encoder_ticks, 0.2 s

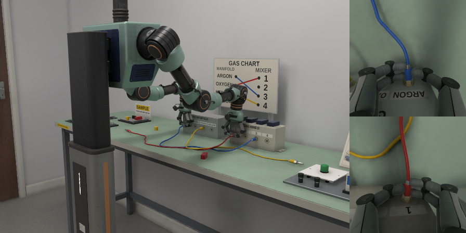R joints 38 -7 59 2 -95 -93, 611 -145 40, 1 14 -99, -13 98 13, 7, tips 0 -13 129, 12 11 130, -12 10 131. L joints 39 -4 58 -3 -97 -95, 612 203 39, -1 0 -100, 12 99 0, 7, tips 0 14 129, 12 -10 130, -12 -10 130. Torso joints 812. Base. Camera -827 -1277 478, 67 72 -18, 73 -68 -1
2476,1970,2717,2075,965,988,7,0,-13,129,12,11,130,-12,10,131,2488,2004,2704,2015,948,972,7,0,14,129,12,-10,130,-12,-10,130,812,0,0,2048

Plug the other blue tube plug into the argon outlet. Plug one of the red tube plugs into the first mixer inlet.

2479,1971,2713,2075,966,988,12,0,-18,129,12,17,130,-12,17,130,2490,2005,2699,2016,949,972,13,0,18,129,12,-17,130,-12,-17,130,812,0,0,2048
